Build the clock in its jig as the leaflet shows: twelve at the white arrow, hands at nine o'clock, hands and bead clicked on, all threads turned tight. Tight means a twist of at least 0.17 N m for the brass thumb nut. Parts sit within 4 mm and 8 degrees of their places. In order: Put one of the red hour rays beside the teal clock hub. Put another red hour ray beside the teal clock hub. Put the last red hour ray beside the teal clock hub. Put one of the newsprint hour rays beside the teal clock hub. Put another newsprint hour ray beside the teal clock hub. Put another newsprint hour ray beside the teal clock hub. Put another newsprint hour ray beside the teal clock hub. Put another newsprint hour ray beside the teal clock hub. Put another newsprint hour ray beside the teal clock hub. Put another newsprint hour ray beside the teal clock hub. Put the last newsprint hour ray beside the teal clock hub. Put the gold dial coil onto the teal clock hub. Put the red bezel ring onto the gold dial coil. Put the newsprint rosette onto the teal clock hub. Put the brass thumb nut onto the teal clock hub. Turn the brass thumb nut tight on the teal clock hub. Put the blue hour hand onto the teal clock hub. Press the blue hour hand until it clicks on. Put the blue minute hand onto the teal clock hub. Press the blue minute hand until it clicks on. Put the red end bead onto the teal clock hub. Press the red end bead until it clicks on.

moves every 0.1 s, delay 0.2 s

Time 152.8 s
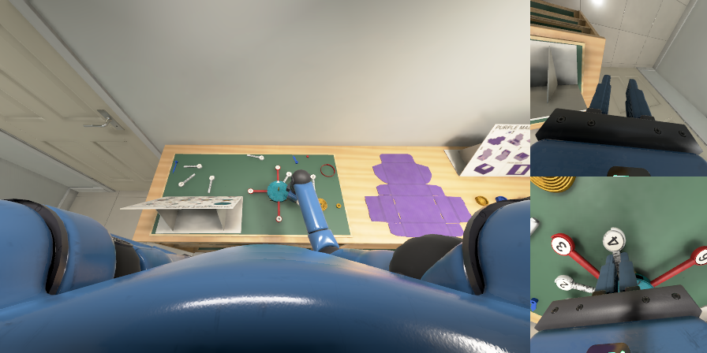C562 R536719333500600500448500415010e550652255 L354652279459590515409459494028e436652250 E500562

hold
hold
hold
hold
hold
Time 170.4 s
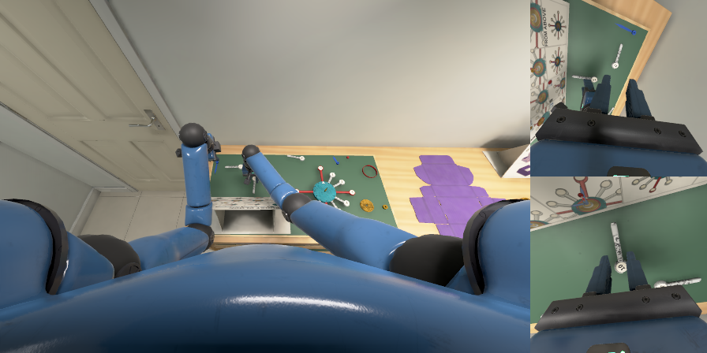C562 R485712357500600495400500505028e526634293 L447657360501594535487466593028e446648274 E500562

hold
hold
hold
R498508501 B500500500
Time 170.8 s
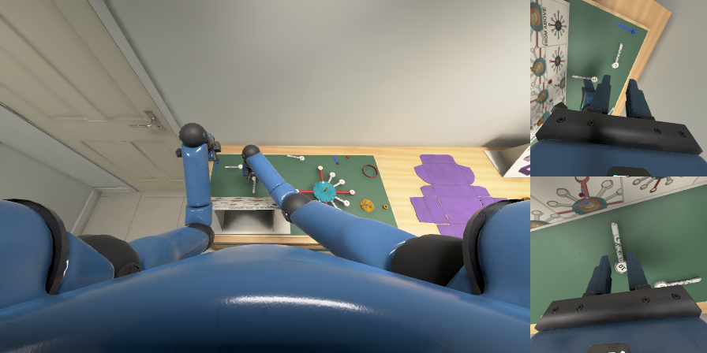C562 R484712357499600495400499505028e523634293 L446657360501594535488466593028e444648274 E500562

R499517502
R500521502500501500500
R500523501
R500520501
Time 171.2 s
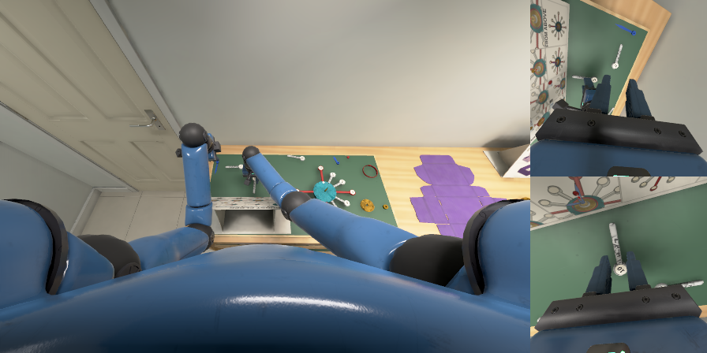C562 R484717357500600495400500505028e523631296 L447657360501594535488466593028e445648274 E500562

R500514500
R499507500
hold
R500499500
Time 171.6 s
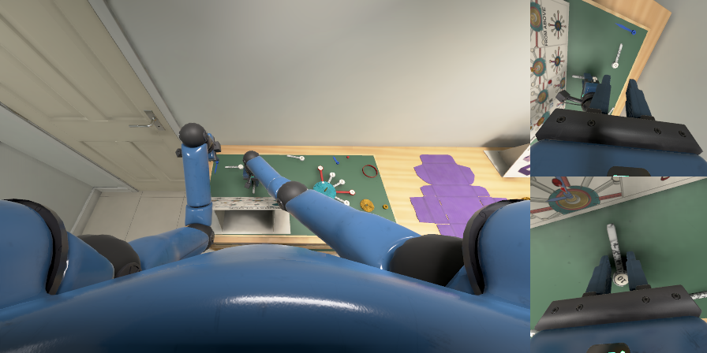C562 R484724357499600495400500506028e520626300 L446657360501594535488466593028e444648274 E500562

hold
hold
R500500500500500500472
hold
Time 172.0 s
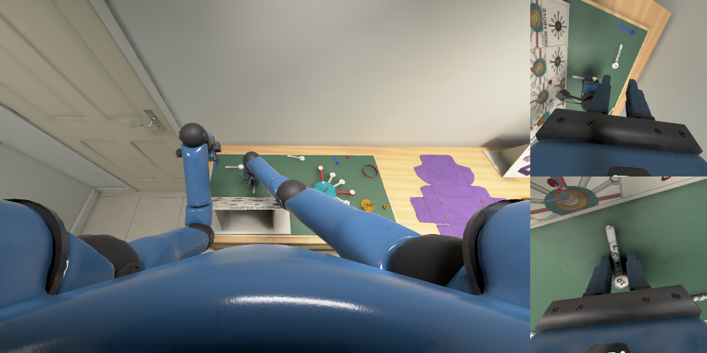C562 R484725357499600495400500506028e519626301 L447657360501594535488466593028e445648274 E500562

hold
hold
hold
hold
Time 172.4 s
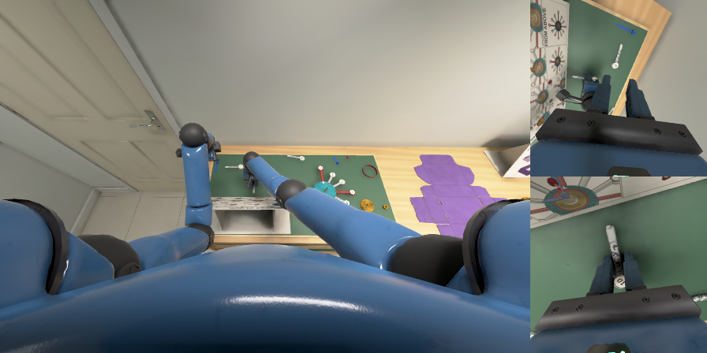C562 R484725357500600495400500506010e519626301 L447657360501594535488466593028e445648274 E500562

R500497500
R500488500
R503478500500499500500
R514476501499493500500
